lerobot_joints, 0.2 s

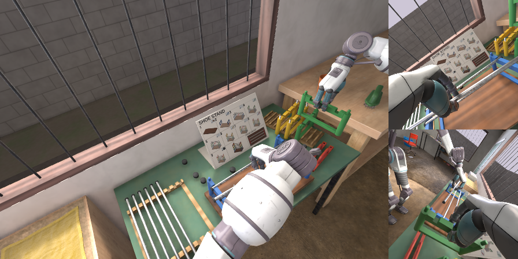R joints 55 66 -38 103 108 -83 -63, 575 -354 331, 1 2 -100, 0 100 2, 12, tips 21 41 153, 34 73 155, 9 74 155. L joints 56 40 -65 133 21 -94 69, 527 44 233, 4 -1 -100, -100 7 -4, 8, tips 21 -43 153, 34 -72 154, 9 -72 154. Torso joints 542. Base. Camera 211 444 918, 68 -30 -67, -51 -85 -13
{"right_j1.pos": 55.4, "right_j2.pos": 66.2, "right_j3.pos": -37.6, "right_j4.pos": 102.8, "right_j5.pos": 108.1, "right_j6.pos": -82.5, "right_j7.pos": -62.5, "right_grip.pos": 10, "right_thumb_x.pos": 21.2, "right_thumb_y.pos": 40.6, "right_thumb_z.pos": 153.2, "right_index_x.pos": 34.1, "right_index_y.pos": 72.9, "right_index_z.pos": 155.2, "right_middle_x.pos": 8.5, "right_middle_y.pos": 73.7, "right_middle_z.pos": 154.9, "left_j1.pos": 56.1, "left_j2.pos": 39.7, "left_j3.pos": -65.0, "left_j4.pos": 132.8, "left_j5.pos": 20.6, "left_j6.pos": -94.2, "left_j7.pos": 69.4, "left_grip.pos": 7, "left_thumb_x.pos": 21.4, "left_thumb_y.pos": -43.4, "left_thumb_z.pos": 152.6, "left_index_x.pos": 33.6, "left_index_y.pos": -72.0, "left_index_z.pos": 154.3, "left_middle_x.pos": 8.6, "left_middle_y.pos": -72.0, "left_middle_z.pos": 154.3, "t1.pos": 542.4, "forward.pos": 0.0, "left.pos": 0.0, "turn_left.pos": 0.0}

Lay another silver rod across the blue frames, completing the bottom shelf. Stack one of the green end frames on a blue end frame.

{"right_j1.pos": 55.0, "right_j2.pos": 66.5, "right_j3.pos": -37.5, "right_j4.pos": 103.4, "right_j5.pos": 108.7, "right_j6.pos": -82.4, "right_j7.pos": -62.1, "right_grip.pos": 0, "right_thumb_x.pos": 22.5, "right_thumb_y.pos": 53.1, "right_thumb_z.pos": 149.4, "right_index_x.pos": 33.0, "right_index_y.pos": 66.5, "right_index_z.pos": 153.3, "right_middle_x.pos": 8.7, "right_middle_y.pos": 69.0, "right_middle_z.pos": 153.1, "left_j1.pos": 54.4, "left_j2.pos": 33.9, "left_j3.pos": -68.7, "left_j4.pos": 130.7, "left_j5.pos": 14.4, "left_j6.pos": -99.3, "left_j7.pos": 74.2, "left_grip.pos": 0, "left_thumb_x.pos": 22.5, "left_thumb_y.pos": -52.9, "left_thumb_z.pos": 149.8, "left_index_x.pos": 32.8, "left_index_y.pos": -68.0, "left_index_z.pos": 152.9, "left_middle_x.pos": 8.7, "left_middle_y.pos": -68.3, "left_middle_z.pos": 152.6, "t1.pos": 542.1, "forward.pos": 0.0, "left.pos": 0.1, "turn_left.pos": 0.0}
